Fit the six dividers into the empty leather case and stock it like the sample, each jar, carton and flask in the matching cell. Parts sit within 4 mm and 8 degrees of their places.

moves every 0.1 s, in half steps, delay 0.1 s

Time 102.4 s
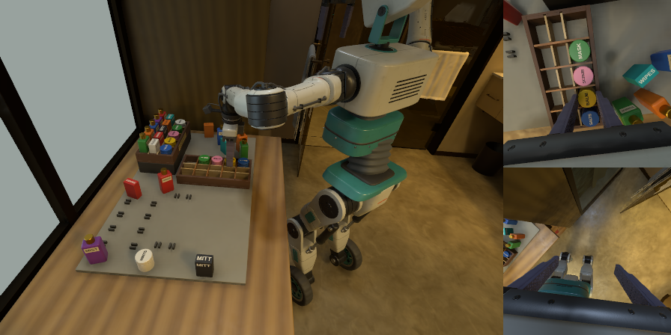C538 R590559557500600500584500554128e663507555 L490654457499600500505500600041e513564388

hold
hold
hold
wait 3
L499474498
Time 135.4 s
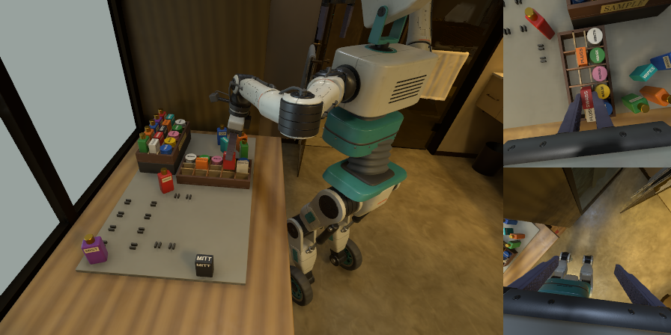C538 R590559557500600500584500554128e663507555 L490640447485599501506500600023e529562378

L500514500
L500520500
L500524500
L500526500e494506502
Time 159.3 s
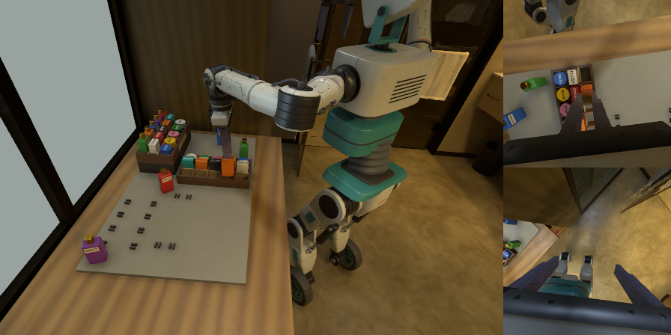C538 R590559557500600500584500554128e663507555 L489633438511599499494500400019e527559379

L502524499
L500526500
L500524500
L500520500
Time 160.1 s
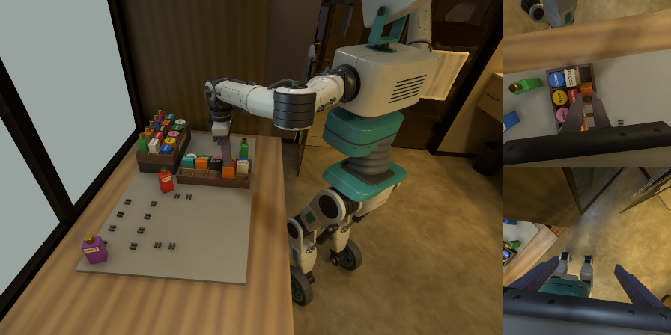C538 R590559557500600500584500554128e663507555 L489642438511599500494500400019e526559380

L500500500500500500509
hold
hold
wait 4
L495474498
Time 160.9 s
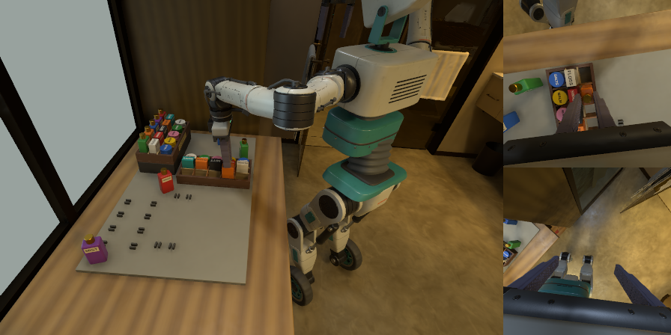C538 R590559557500600500584500554128e663507555 L489642438511599500494500400028e526559380

L483452495500494500500
L448458487499480504503
L412476479500466506504e475510513
L391492475500458506500e463516520
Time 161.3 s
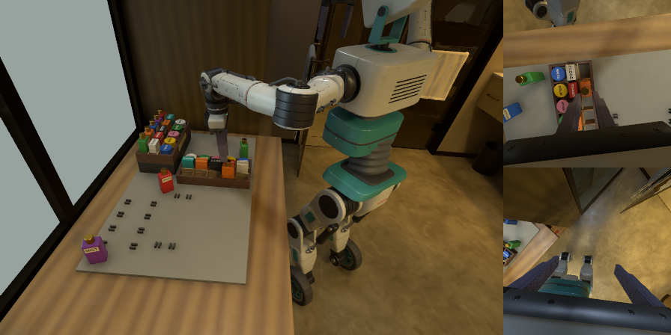C538 R590559557500600500584500554128e663507555 L481634436509600500504500400031e524560381

L384502474498456507500
L384506472496456508500
L385506471496456508504
L390508472496458508500
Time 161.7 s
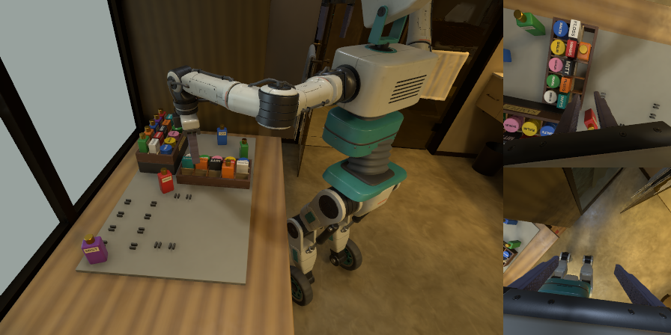C538 R590559557500600500584500554128e663507555 L459634431506600502533500406032e516562386

L399508473494462508500
L430514483496474508500
L463518492498486505500
L485512495
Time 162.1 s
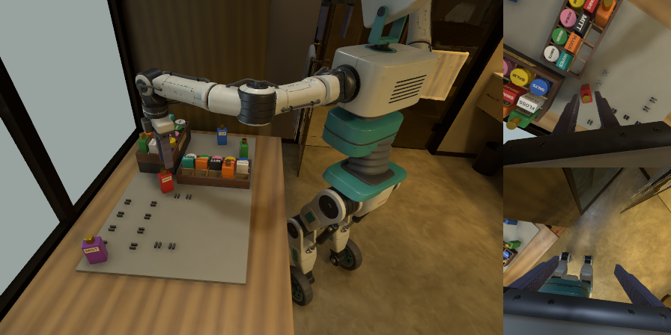C538 R590559557500600500584500554128e663507555 L439636426501600501557500418036e506565394

hold
L500502500
hold
hold
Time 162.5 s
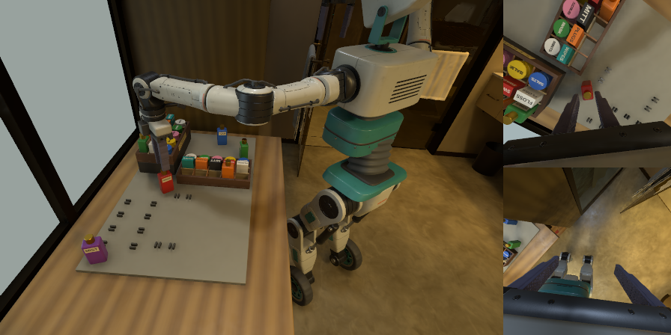C538 R590559557500600500584500554128e663507555 L437637425500600500559500419036e506566395

hold
L499516498
L499530496
L499532498
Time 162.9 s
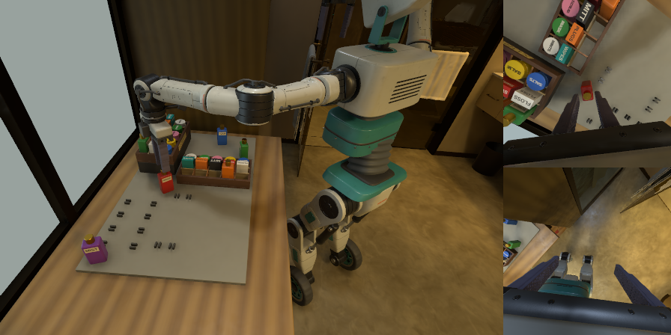C538 R590559557500600500584500554128e663507555 L437640425500600500559500419036e506566395

L500524500
L500514500
hold
hold
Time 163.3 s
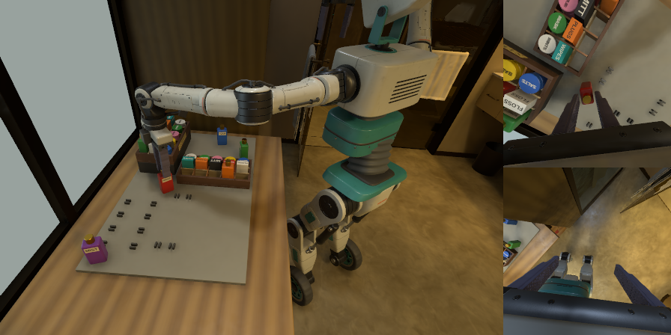C538 R590559557500600500584500554128e663507555 L437644425500600500559500419036e505566395

L500498500500500500479
hold
hold
hold
hold
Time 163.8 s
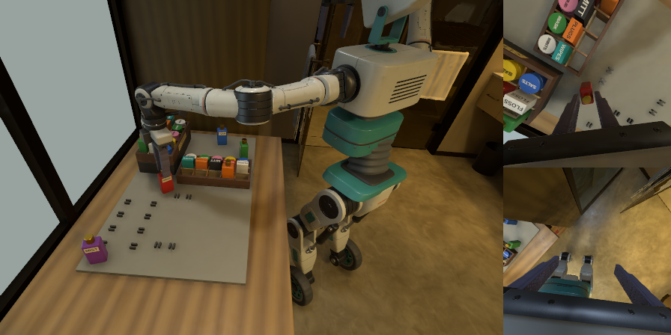C538 R590559557500600500584500554128e663507555 L437644425500600500559500419019e505566395

hold
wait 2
L501474502500494500500
L501446504500486500500
L506438506500466500500
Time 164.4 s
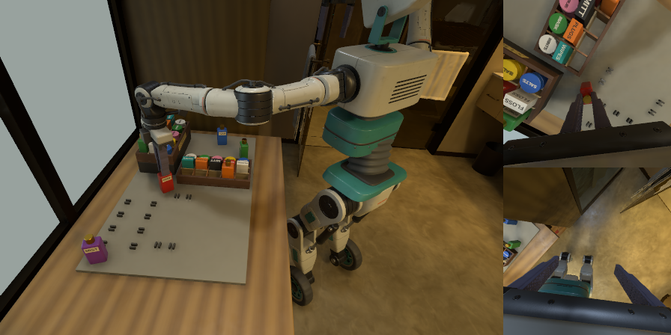C538 R590559557500600500584500554128e663507555 L437640425500600500562500421019e506565395

L513446512500446500500
L514460514500436500500
L514472514500434500500e501502497
L515480514500434500500e501502497
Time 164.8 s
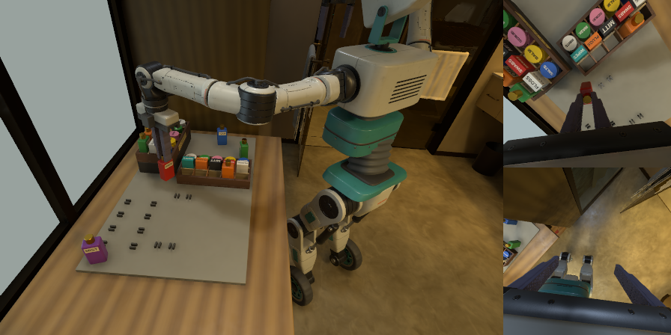C538 R590559557500600500584500554128e663507555 L439630427499600500585501447019e507564394

L515482514502434499500e501498497
L513484512502434499500e503498497
L514486514500434500500e503500497
L514488514499434498500
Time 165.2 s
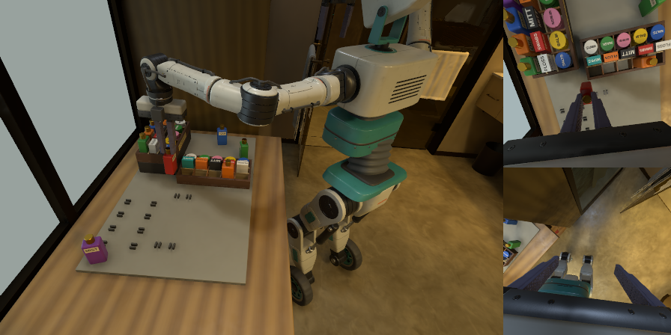C538 R590559557500600500584500554128e663507555 L442626430499600500600501495019e508564393

L514488514501436497500
L514490514502436499500
L514488514500434500500
L514488514500434500500
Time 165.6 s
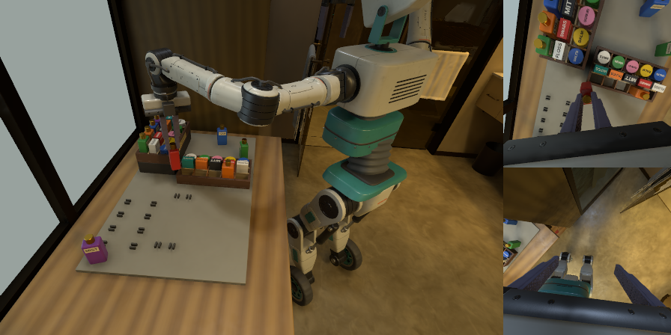C538 R590559557500600500584500554128e663507555 L445623433500600500590500543019e508564392

L514490516502434499500
L514492514502434499500
L515494512499434498500
L515498512499434498500
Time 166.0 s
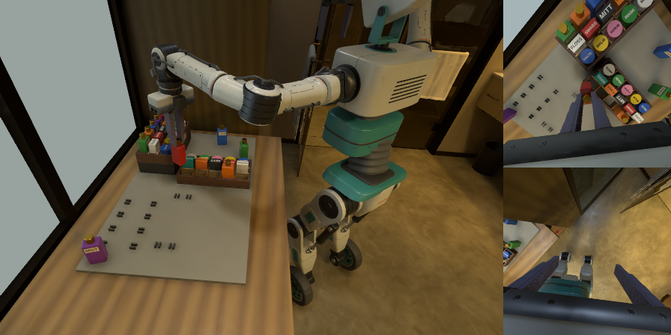C538 R590559557500600500584500554128e663507555 L448621437499600501558500581019e509563392

L514504514500436500500
L510526511500446500500e503504497
L508548510502458499500
L504550505502476499500
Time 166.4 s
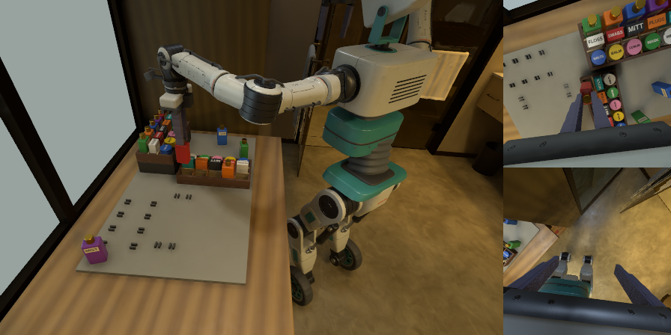C538 R590559557500600500584500554128e663507555 L451623439500600500515500599019e509563392

L503540501
L500522500
L500508500
hold
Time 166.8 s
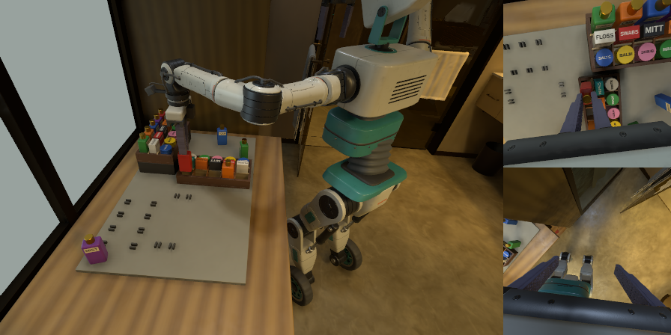C538 R590559557500600500584500554128e663508555 L452632440500600501505499600019e509563391

hold
L501500502498500501500
L501504502
L501510502
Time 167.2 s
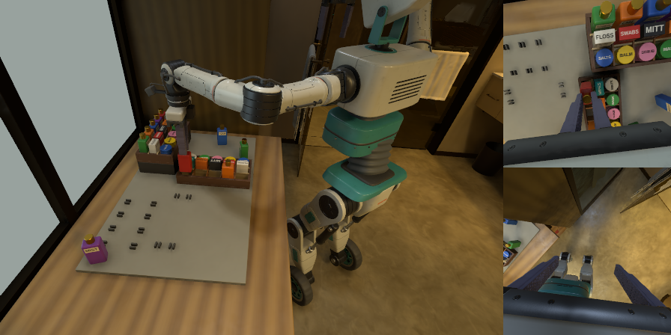C538 R590559557500600500584500554128e663508555 L452632440500600500505500600019e509563392

L500514500
L502520499
L500524500
L500526500
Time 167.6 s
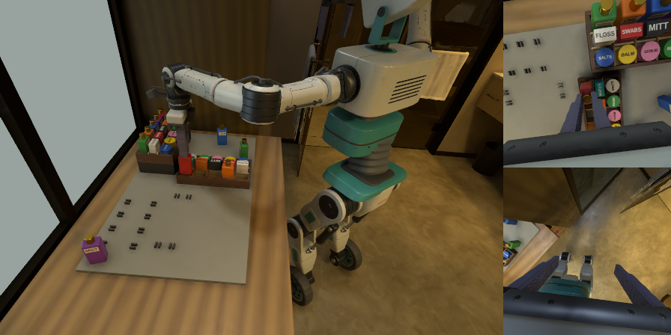C538 R590559557500600500584500554128e663508555 L452636440500600500505500600019e509563392

L500526500
L500520500
L500512500
L500506500
